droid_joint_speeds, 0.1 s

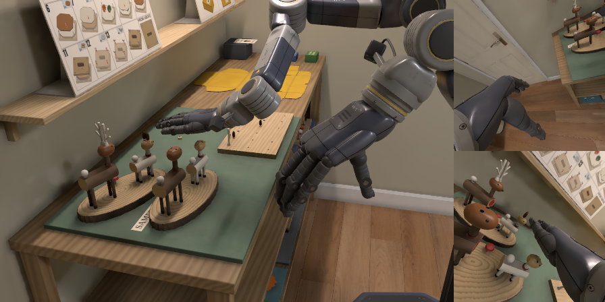R joints 0 87 -114 70 41 -84 115, 616 -34 90, 28 -16 -95, 82 -47 32, 30, tips 56 104 74, 27 144 97, 4 154 102, -18 144 98, -40 123 85. L joints 85 58 -47 123 60 -106 19, 374 381 234, 0 0 -100, -99 -17 0, 96, tips 15 12 123, 21 -106 124, 4 -106 125, -13 -107 122, -28 -104 102. Torso joints 560. Base. Camera 475 897 565, 5 -89 -45, -100 -4 -3

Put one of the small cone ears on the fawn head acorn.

[0.41, 0.08, 0.19, 0.15, 0.52, 0.29, -0.39, 0.68, 0.000, 0.000, 0.000, 0.000, 0.000, 0.000, 0.000, 0.000, 0.000, 0.000, 0.000, 0.000, 0.000, 0.000, 0.000, 0.07, -0.14, -0.11, 0.04, -0.11, 0.07, -0.08, 0.00, 0.000, 0.000, 0.000, 0.000, 0.000, 0.000, 0.000, 0.000, 0.000, 0.000, 0.000, 0.000, 0.000, 0.000, 0.000, 0.039, 0.000, 0.000, 0.00]
